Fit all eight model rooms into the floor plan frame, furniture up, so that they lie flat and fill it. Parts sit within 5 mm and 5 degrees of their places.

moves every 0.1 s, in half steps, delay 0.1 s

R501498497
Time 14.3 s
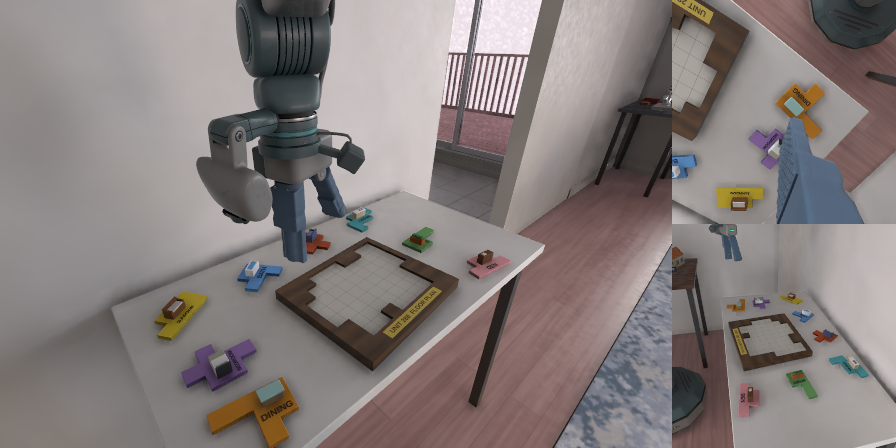C529 R488565345500600500452500412090e522443278

B500497500
B502491500
B504482500
B505472500
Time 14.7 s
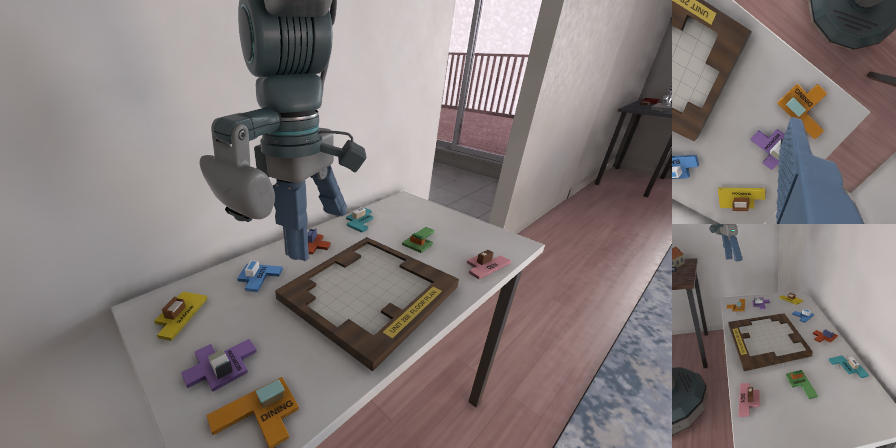C529 R489565349500600501452501412090e523443282

B507463500
B508455500
B509449500
B511443500
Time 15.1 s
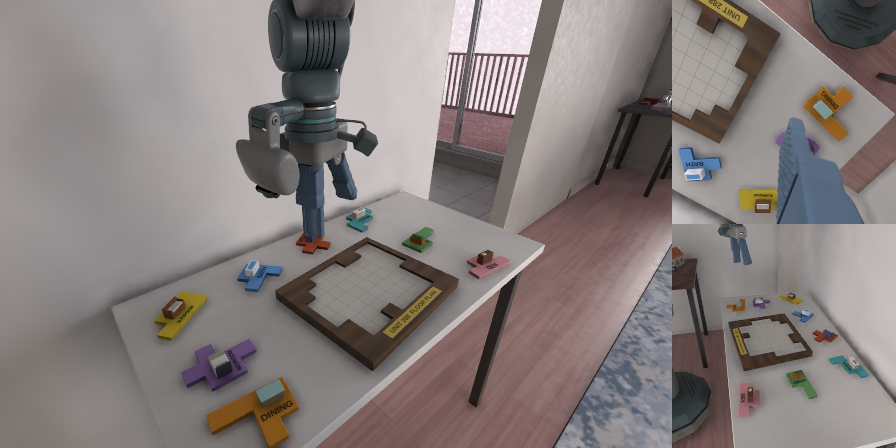C529 R495565367500600500452500412090e529443300

B512438500
B512434500
B512432500
R503496496 B513432500
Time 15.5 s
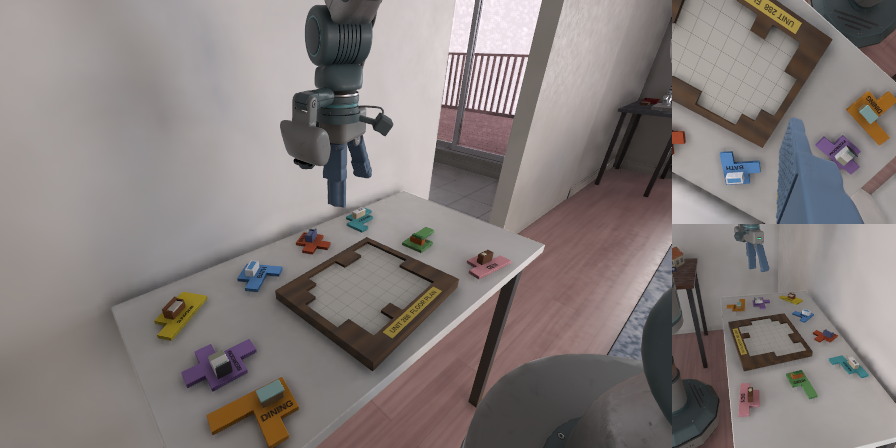C529 R505565394500600500452500412090e538443327

B513433501
B512434501
B511437500
B511442500
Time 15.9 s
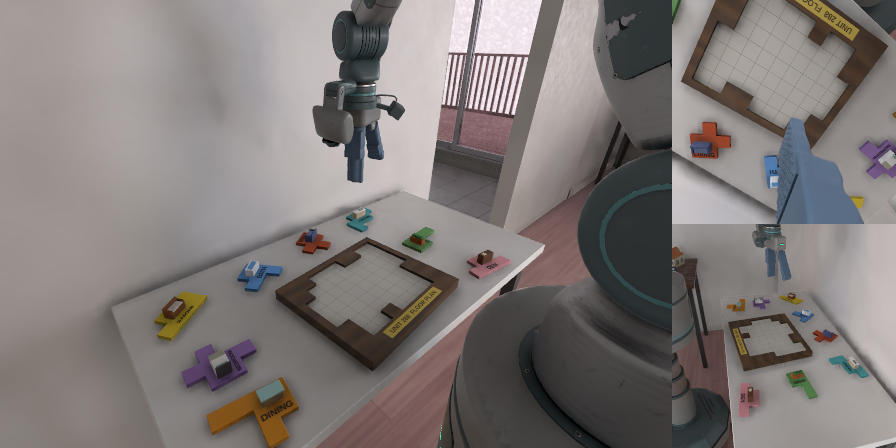C529 R514565422500600500452500412090e548443354

B510448500
B509454500
B507461500
B505470500
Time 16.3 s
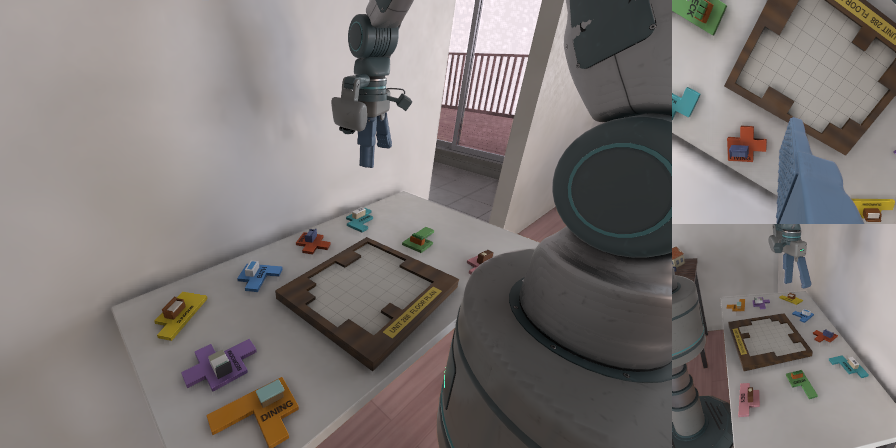C529 R520565441500600500452500412090e554442374

B504479500
B502489500
hold
hold
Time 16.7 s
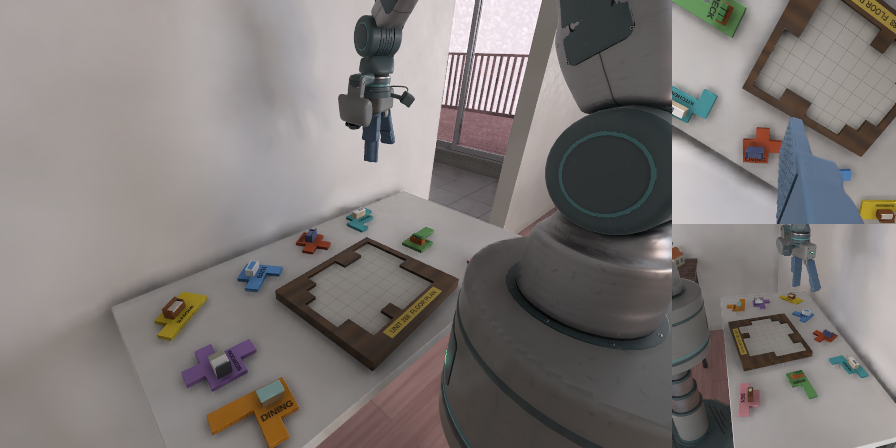C529 R522565447500600500452500412090e556442379

hold
hold
R511504499500496500460
R525514495500492500460
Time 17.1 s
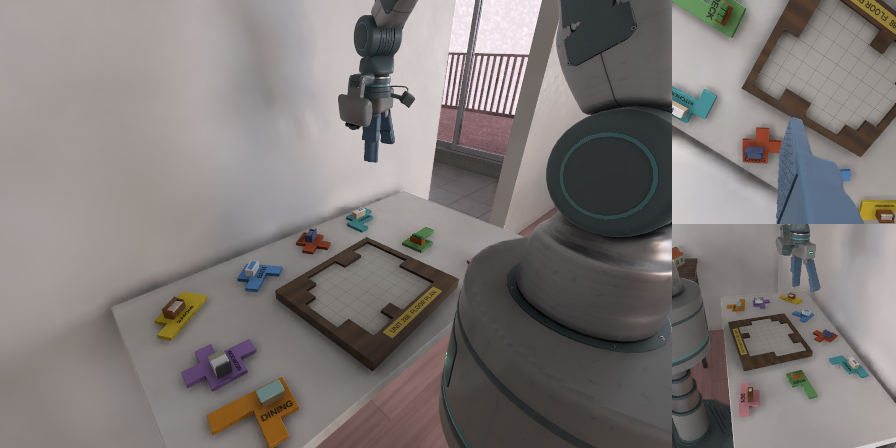C529 R523566447500600500453500412090e556443379

R554534494500482500460
R581554492500470500460
R600566492501464502471
R608568491500462500500
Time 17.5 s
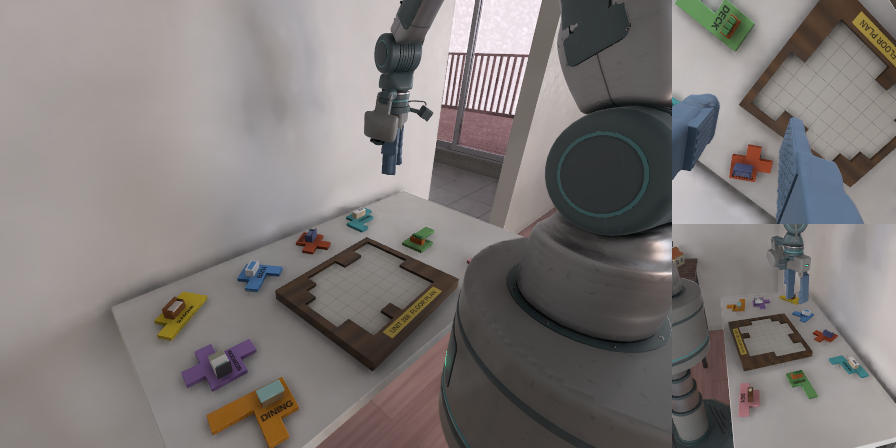C529 R538577446499600500471500404046e561444384

R610570490502460499500
R606572490502460500500
R608572490502460498500
R608572490500460498500
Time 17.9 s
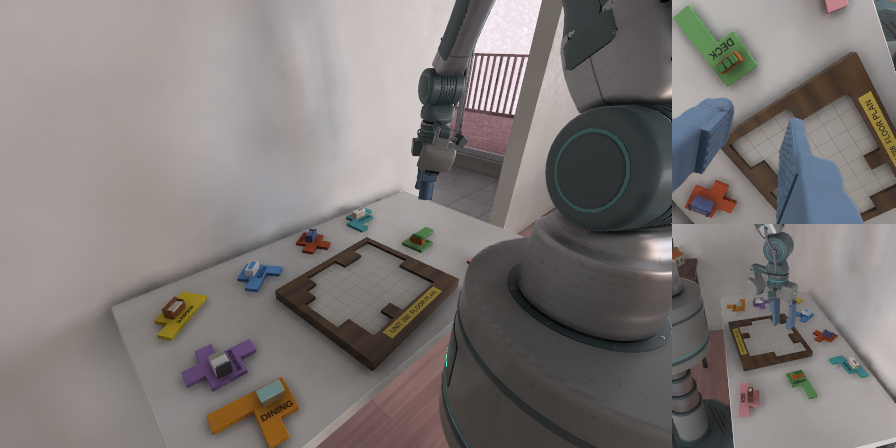C529 R562593444499600500501500400040e570449393

R608572491500460498500
R609572491502460498500
R609572491502460498500
R607570491500462498500
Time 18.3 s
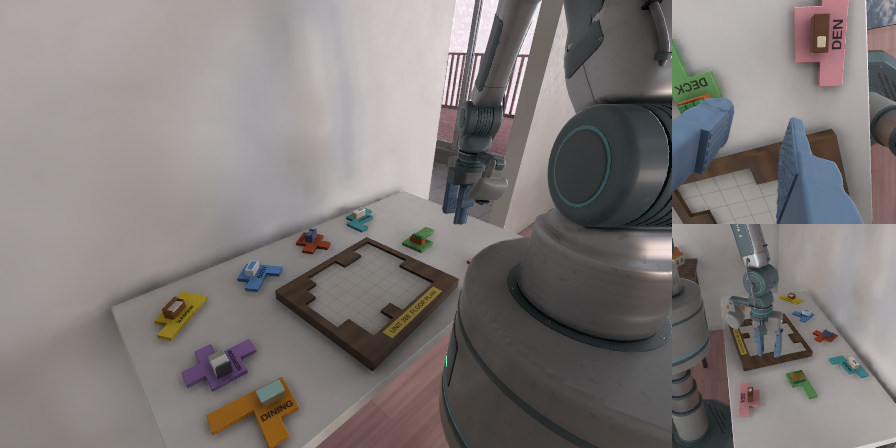C529 R585609443499600500531500405040e584458405

R601568492501464498500
R591562493501466498500
R564542495501476498500
R536520497501488498500
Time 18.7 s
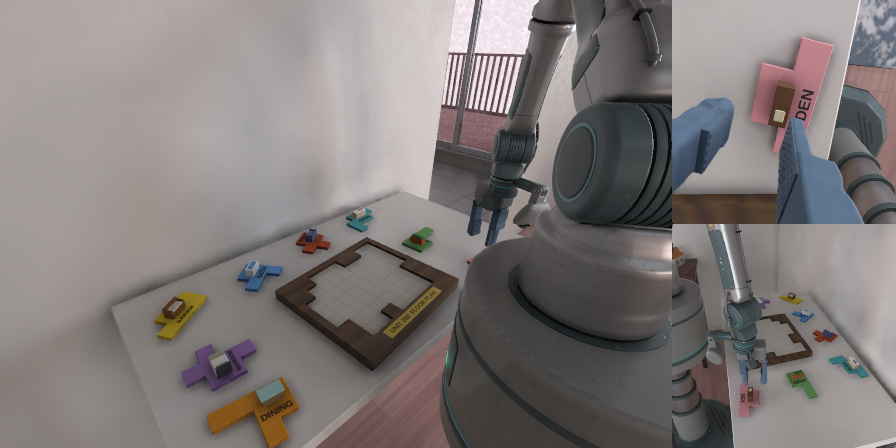C529 R604623442499600499552500415040e597468412

R515506498501494498500
hold
hold
hold
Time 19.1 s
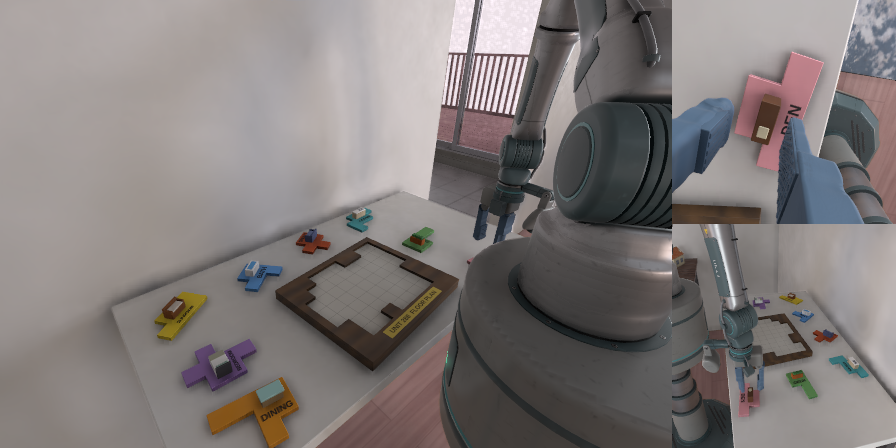C529 R606624441500600500555500416040e599469412

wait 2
R499496497
hold
R502496497
R502496497
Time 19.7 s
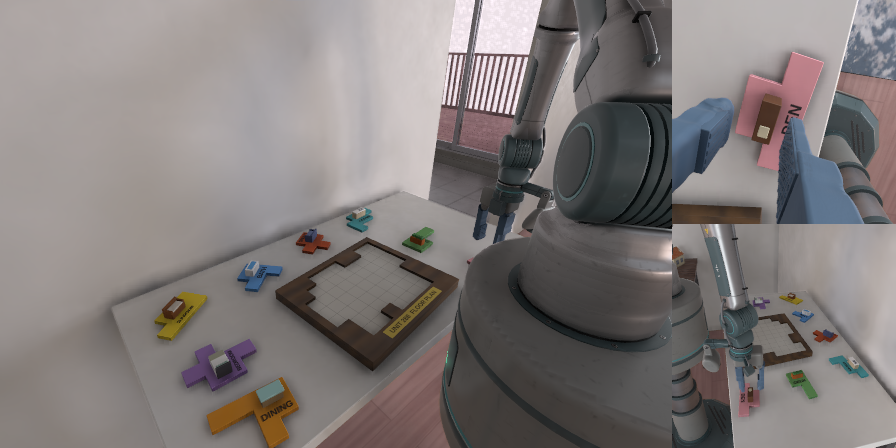C529 R606623441500600500554500416040e599469412

hold
R499498497
R497506498500502500500
R494518498
R496538500500502500500
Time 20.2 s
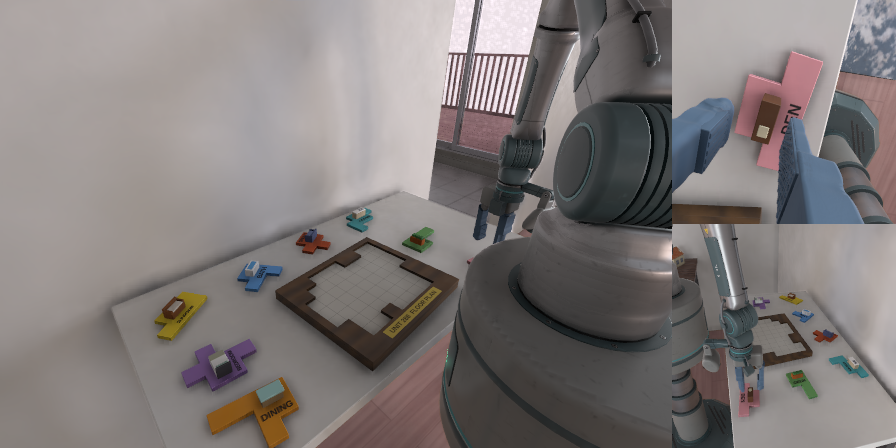C529 R605624441500600500554500416040e598470413

R496554500
R498546499
R499526497
hold
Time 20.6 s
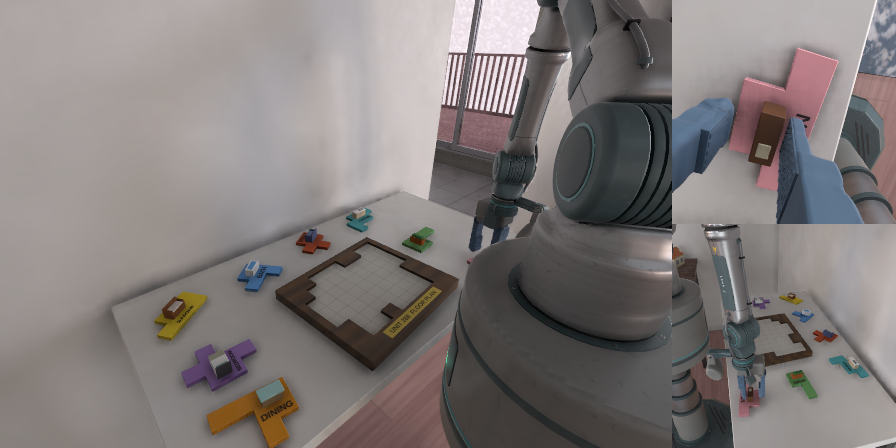C529 R605634442500600499553499415040e599478419

R499500497
R501498498
hold
R501498498502500501460
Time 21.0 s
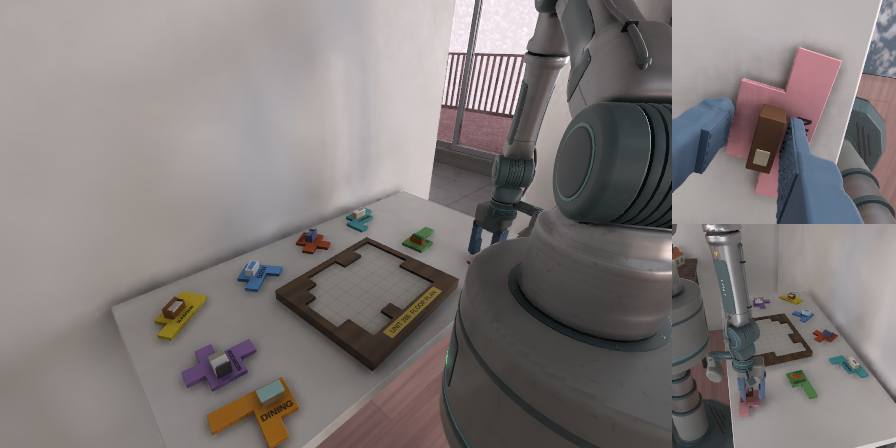C529 R605635442500600500553500415040e599479419

hold
hold
hold
hold
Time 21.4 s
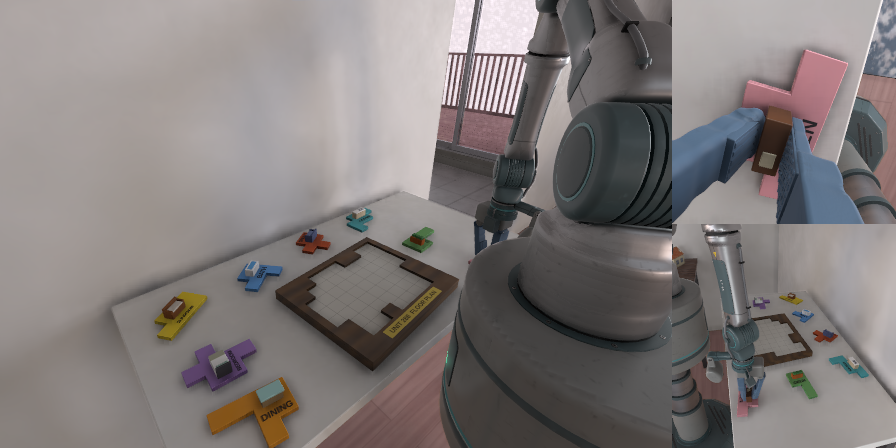C529 R605635442499600500553500415017e600479419

R501496498
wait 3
R501482498
R499464497
R499432494
R493410493
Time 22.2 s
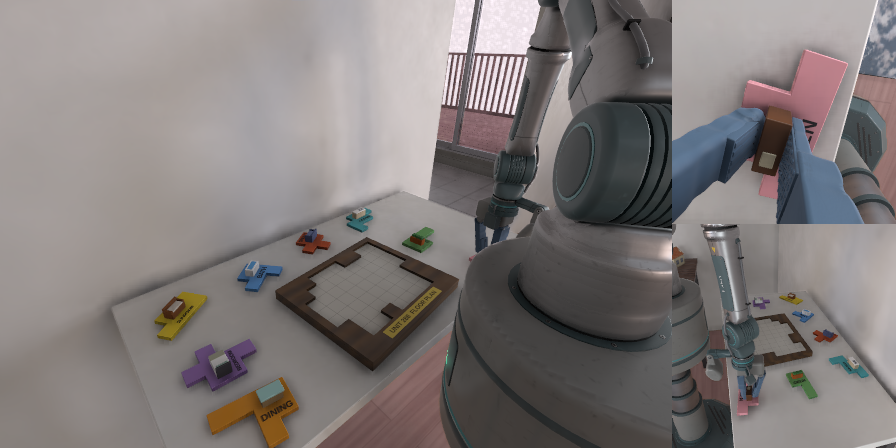C529 R604630441499600500553500415017e598472415

R467422482500496500500
R437452465498492499500
R406480450498488499500
R387492439500486500500
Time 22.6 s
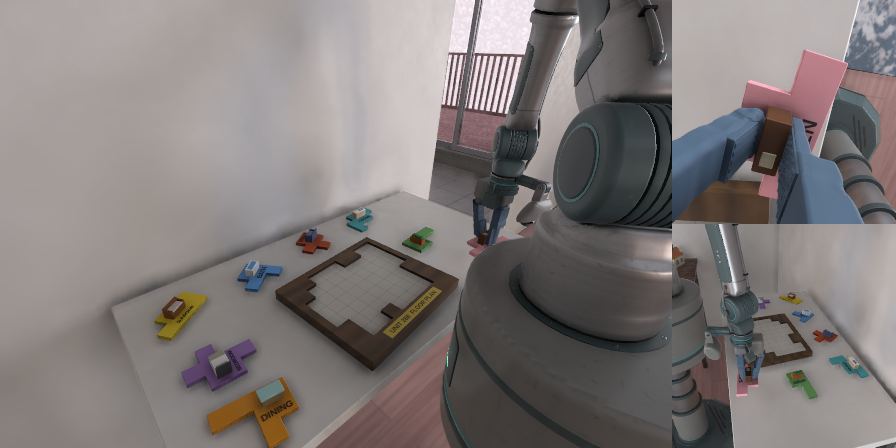C529 R597617438500600500556500417017e592462408

R380498434502486501500
R380498431499486502500
R379498434499486502500
R380498435499486502500
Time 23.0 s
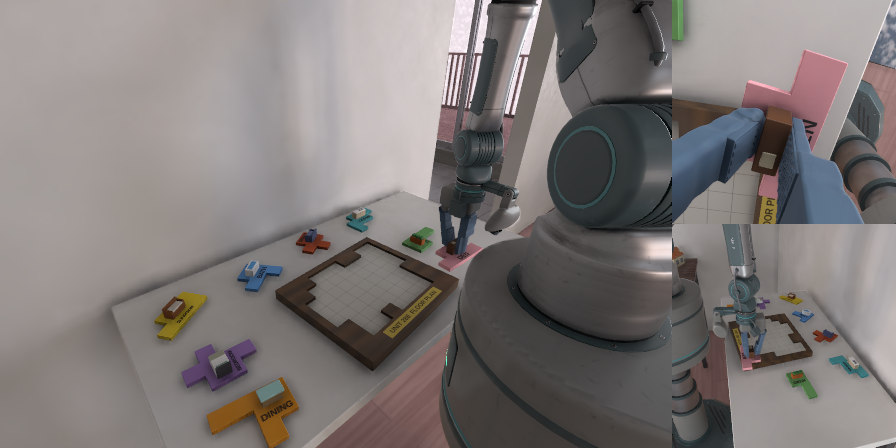C529 R572616425501600501564500423017e573459405

R389498438499486502500
R404500448500488500500
R439506466500492500500
R470512481
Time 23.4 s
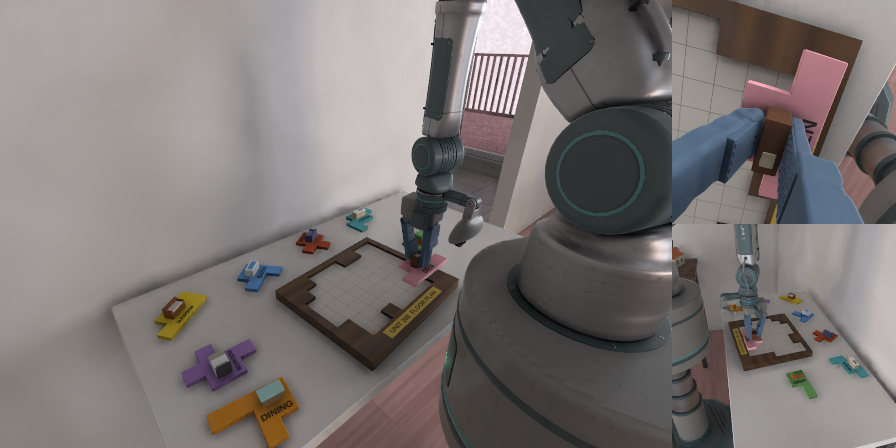C529 R546617411500600500572500431017e550458399

R492508494
hold
hold
hold
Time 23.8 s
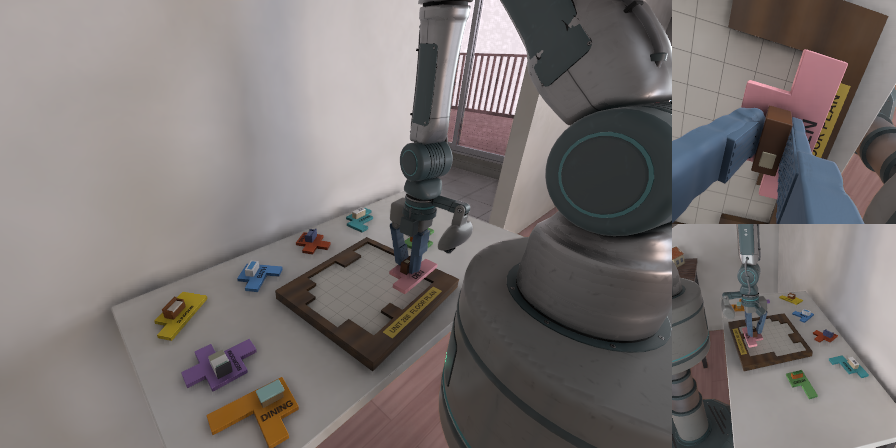C529 R544618410500600500572500431017e549459400

R497504500
R496512501500498500500
R499526501
R501536499
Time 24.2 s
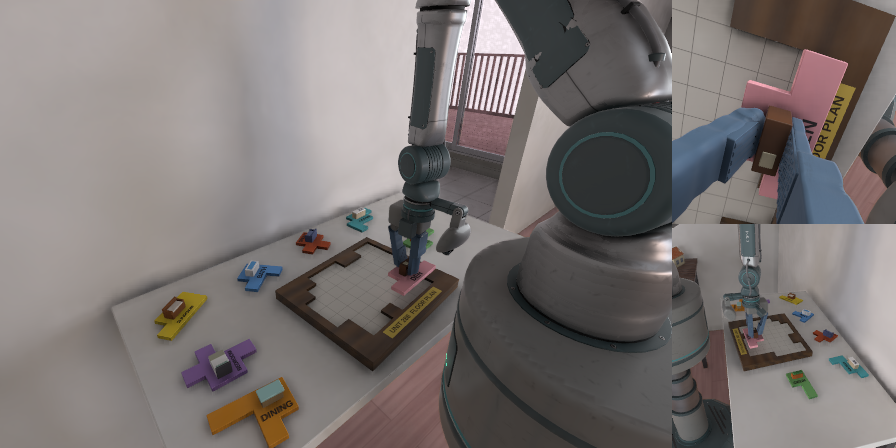C529 R543622411500600500573500432017e547463402

R500536497
R500528497
R500520497
R503514497
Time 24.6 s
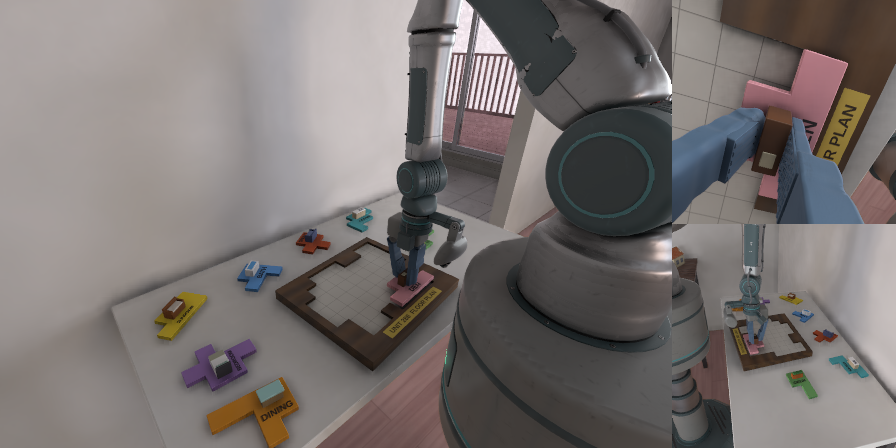C529 R543629411500600500573500431017e545469407

R501510499
R500508497
R500504497
R503500497
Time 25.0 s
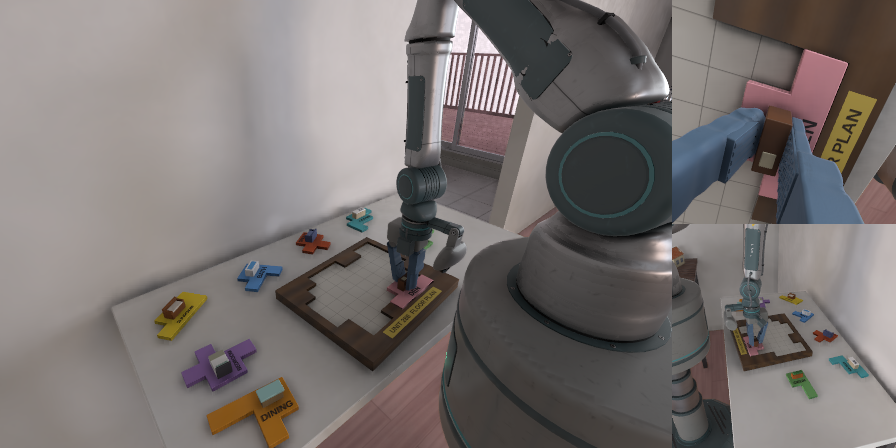C529 R543631410500600500573500432017e544472409

R503500497
hold
hold
R500498497501500499523
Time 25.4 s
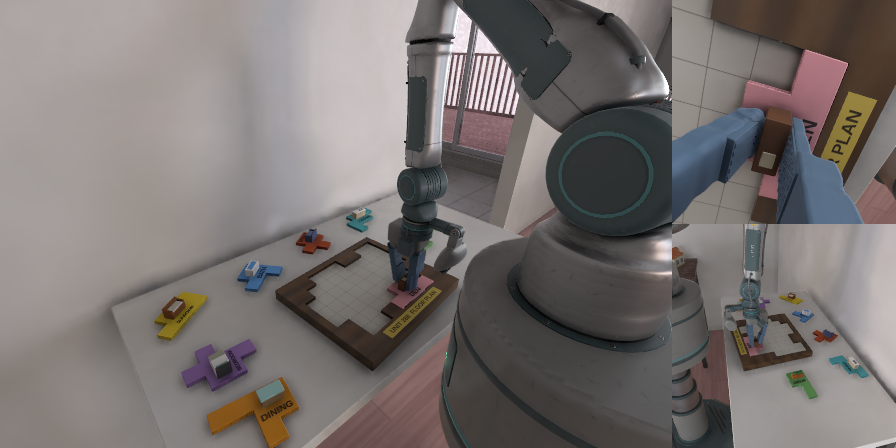C529 R544631410500600500573500431017e545472409

hold
hold
hold
hold
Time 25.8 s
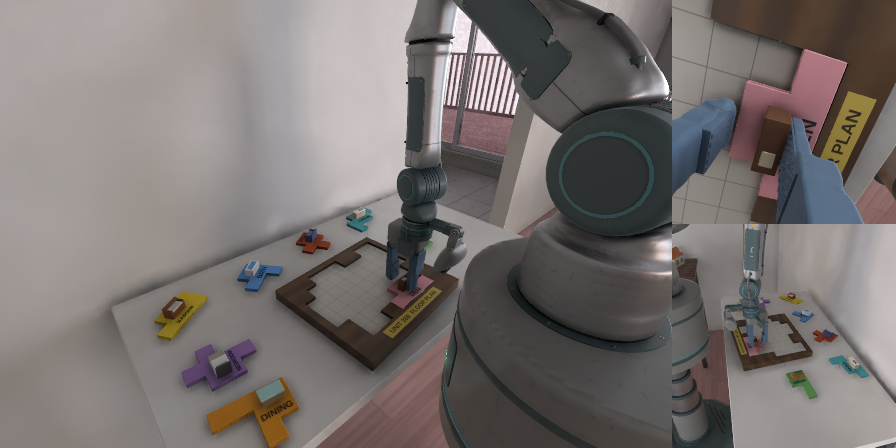C529 R544631410500600500573500431040e544472409

hold
hold
hold
R503482494
R504464496
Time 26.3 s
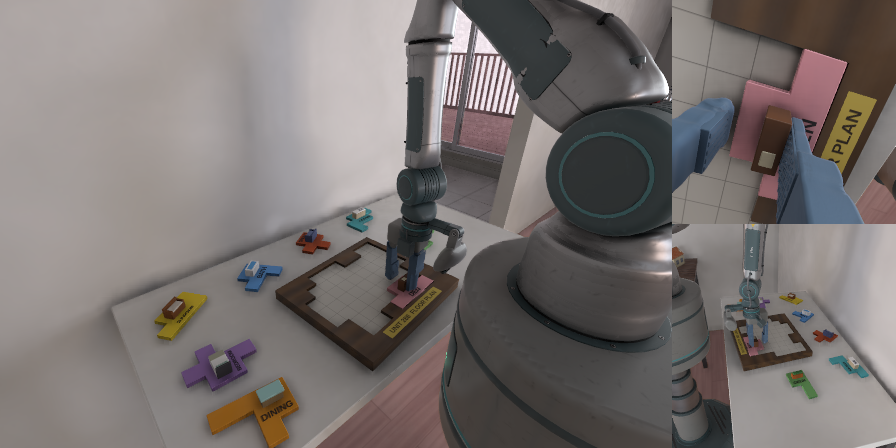C529 R544630410500600500573500431040e545471408

R503452503
R497452517
R487468553
R479488591
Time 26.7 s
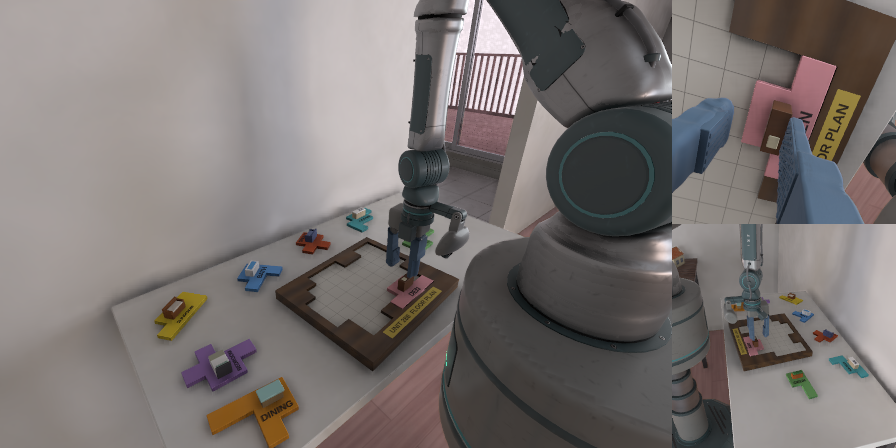C529 R543621416500600500573500431040e548463403

R476498617500500500500
R473498628
R473496631
R471496632
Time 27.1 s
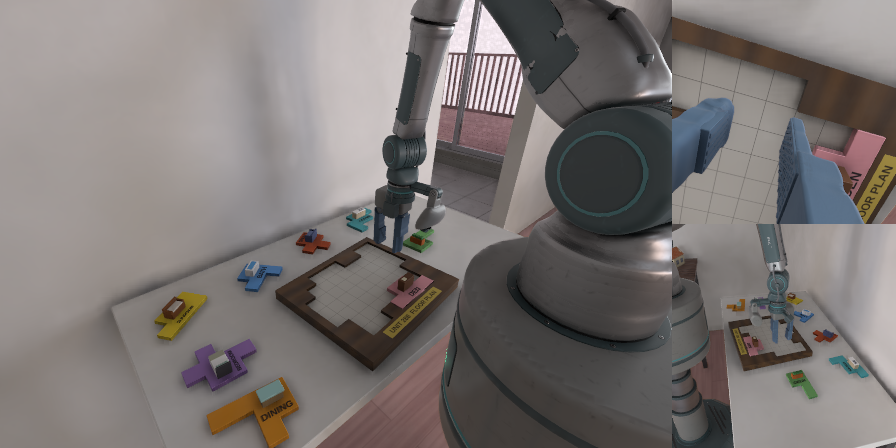C529 R537621443500600499573499431040e550469409

R470498631
R471498632
R471498632
R471498632
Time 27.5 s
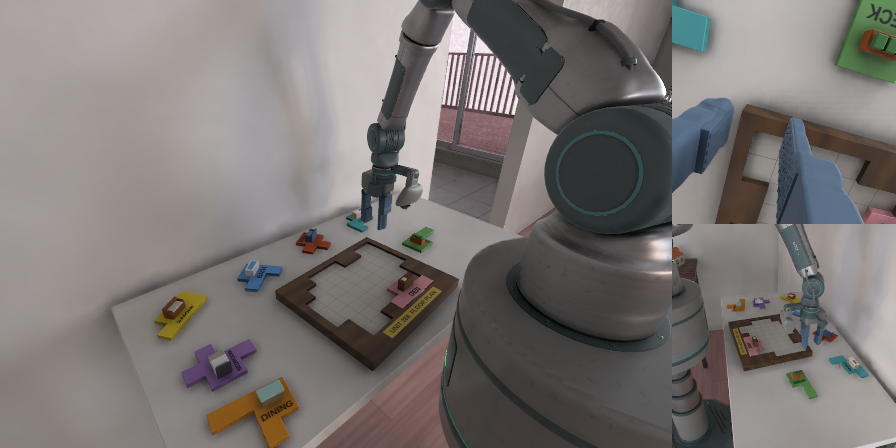C529 R531621472500600499573499431040e550481418

R471498632
R470496631
R473498622
R476500606
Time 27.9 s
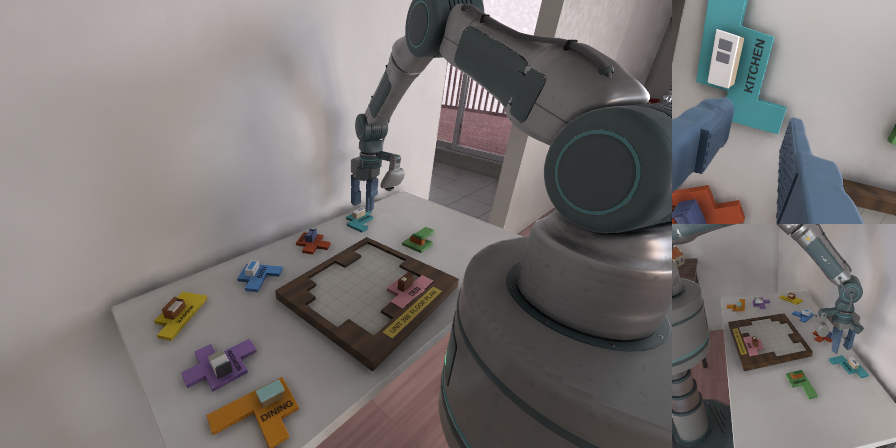C529 R525621501501600499573499431040e549502426

R484504568
R492508530
R498506507
hold
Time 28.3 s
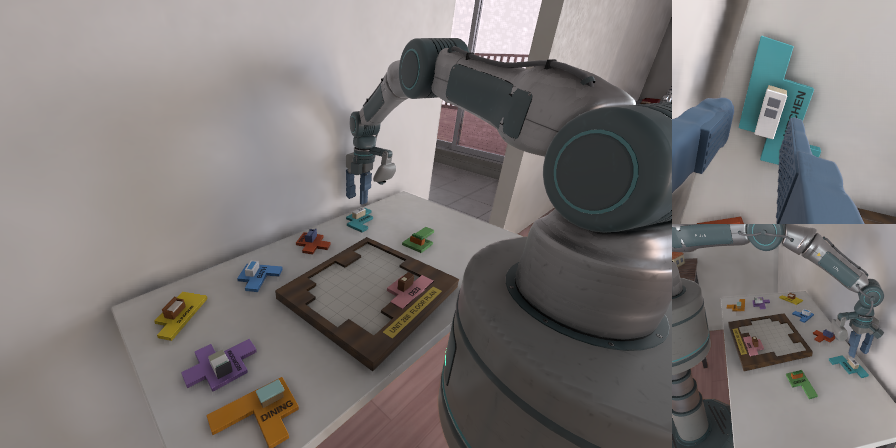C529 R523623510501600500573499431040e548515429

hold
R500496497
R500498497
R500506497
R502518496
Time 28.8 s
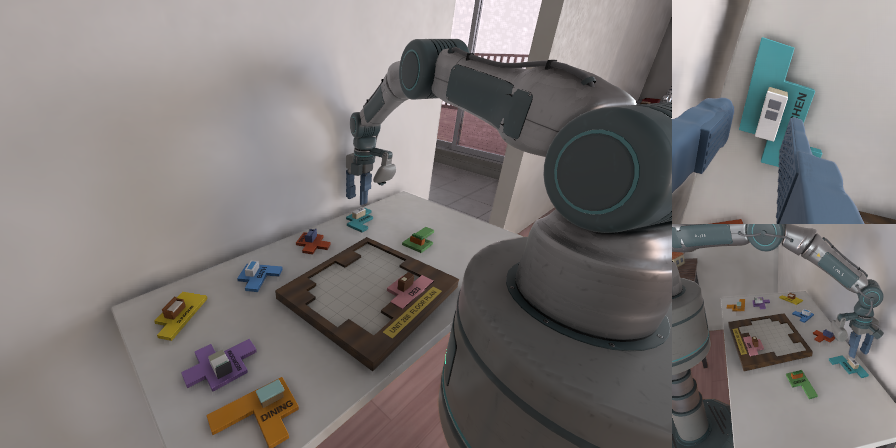C529 R522623510500600500573500431040e548515429

R502538496
R503552497
R502546496
R500526497
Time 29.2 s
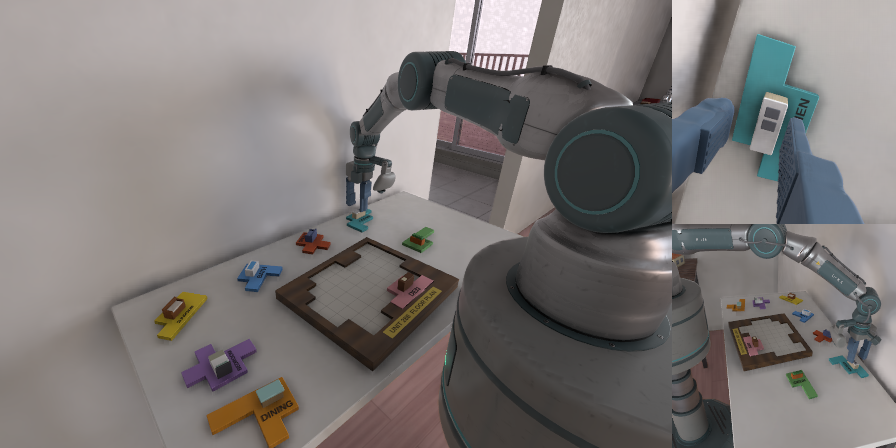C529 R523632510500600500573500431040e548523430

R500508497
hold
hold
hold
hold
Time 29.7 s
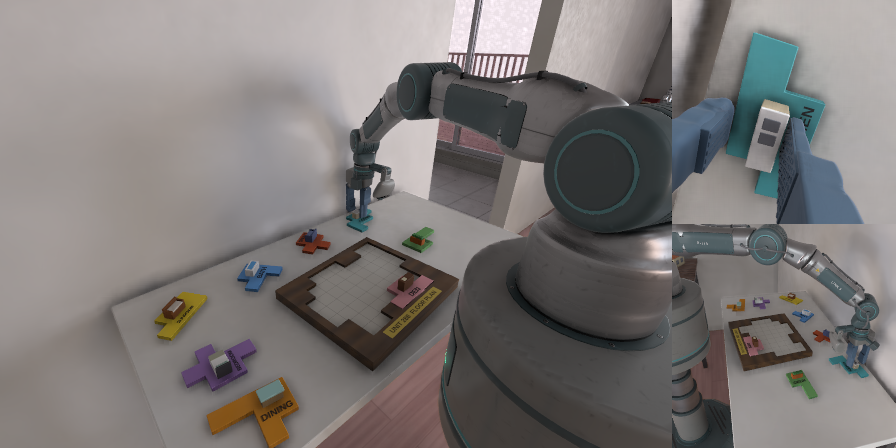C529 R523635510500600500573500431040e548524430

R502496496
R502494496
R502494496
hold
hold
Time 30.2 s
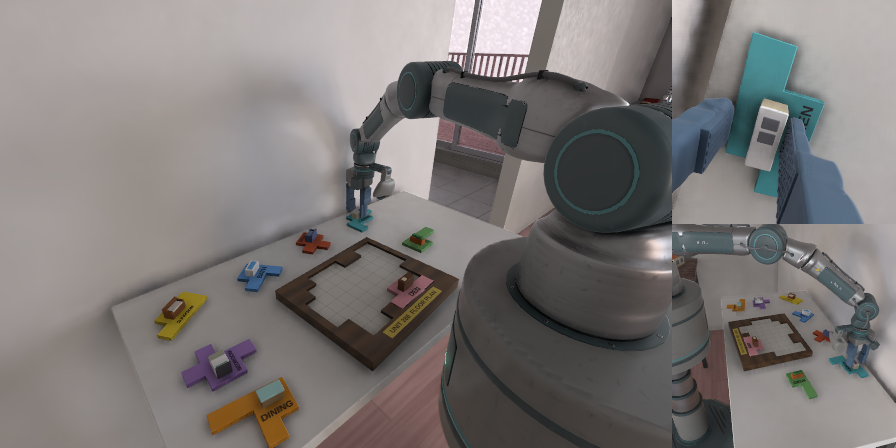C529 R523635510500600500573500431040e548524430

hold
R502496496500500500460
hold
hold
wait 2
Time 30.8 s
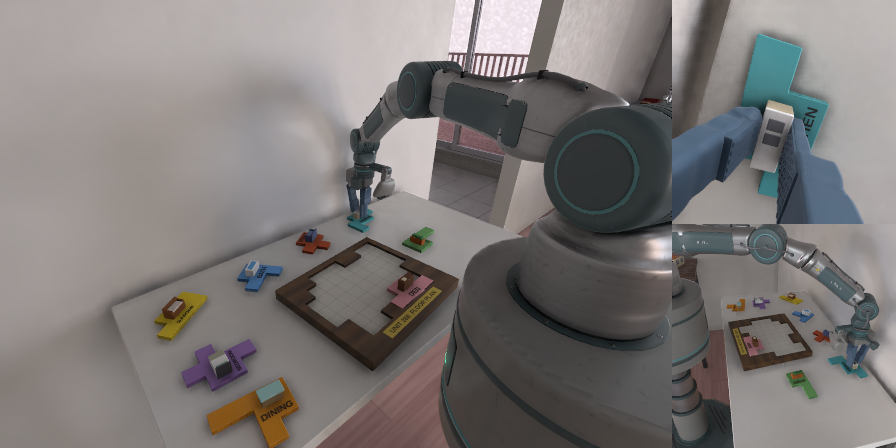C529 R523635510500600500573500431019e548524430

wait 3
R500484497
R500466497
R500434494
R502412487
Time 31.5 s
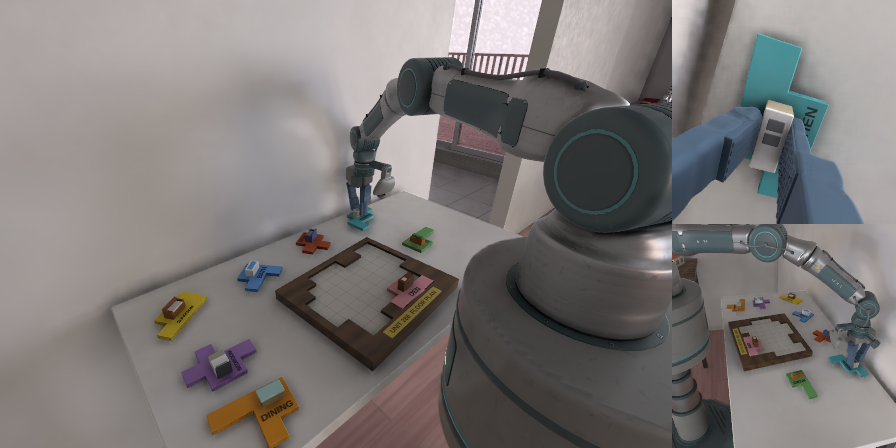C529 R523630510500600500573500431019e548517430

R502422465
R503450434
R504476400
R505488377
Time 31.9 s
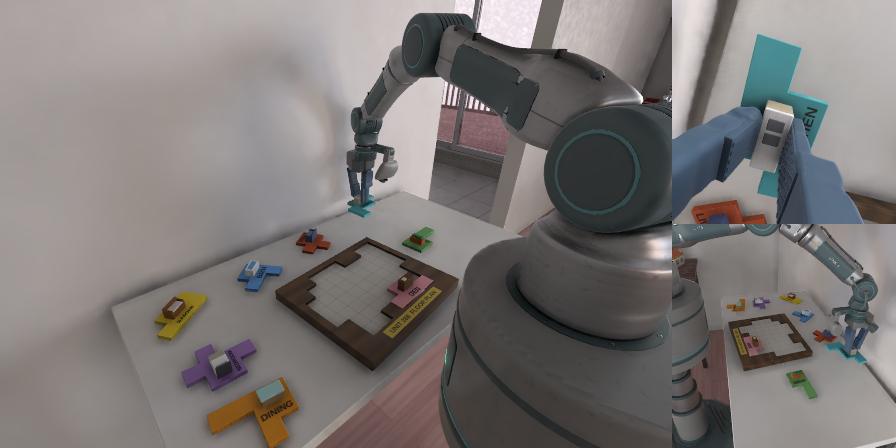C529 R523617501500600501573501431019e548495424

R505496366
R505498363
R506498364
R505498366
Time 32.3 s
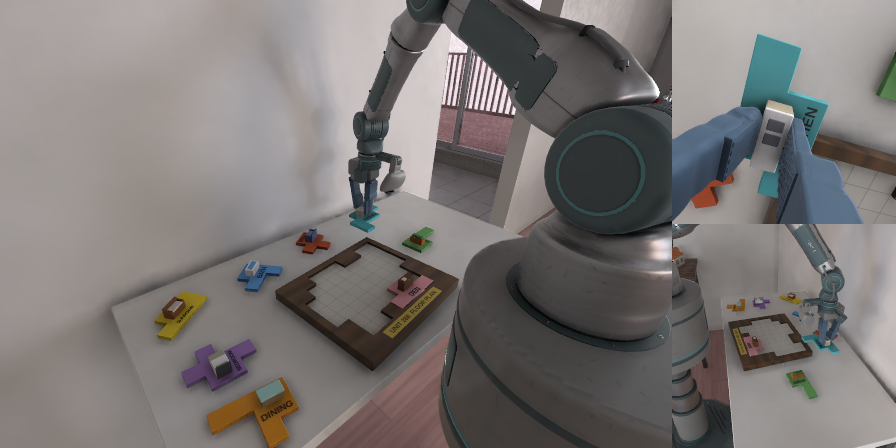C529 R524616472500600501573501431019e546477413

R505498366
R503498364
R503498364
R505498366
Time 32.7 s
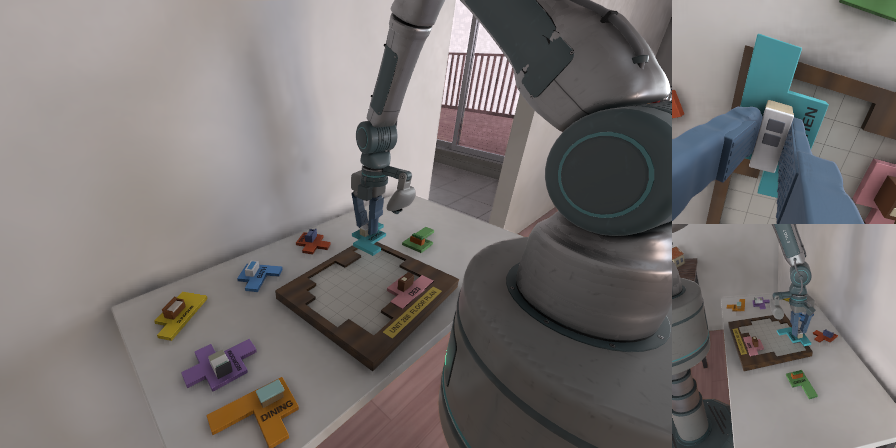C529 R524617444500600501573501431019e543466403

R505498366
R506498367
R506498378
R504498397
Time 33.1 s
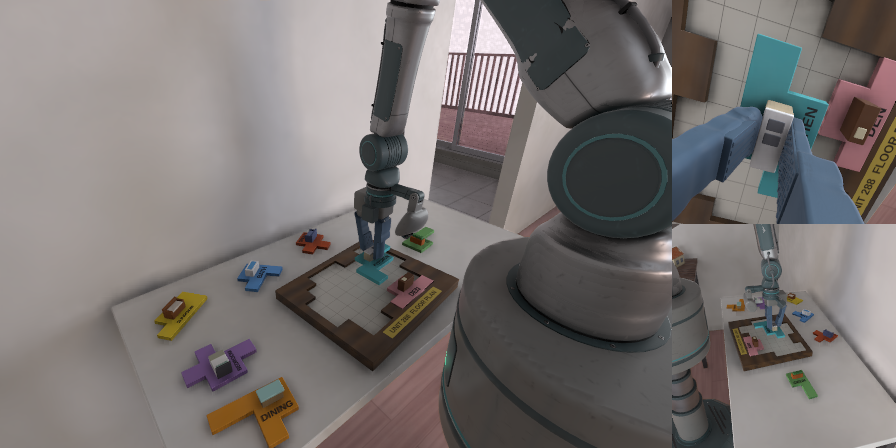C529 R525617415500600501573501431019e538460394

R503506434
R501512469
hold
R500502497
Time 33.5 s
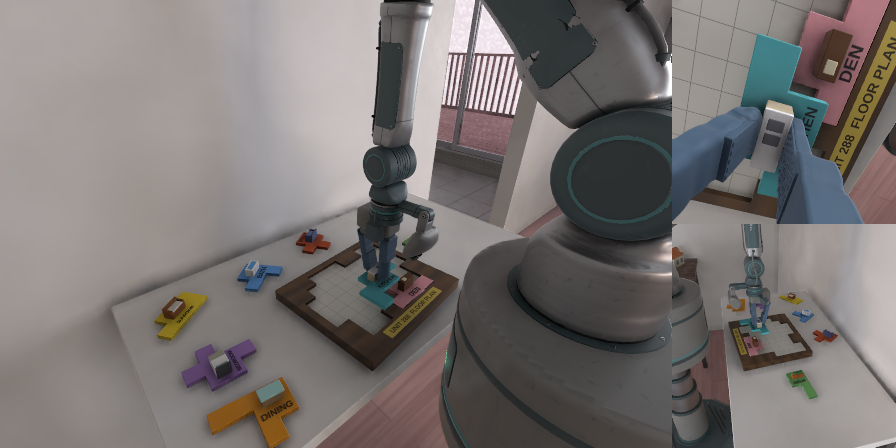C529 R525618403500600500573500431019e534460392

hold
hold
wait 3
R500500500
hold
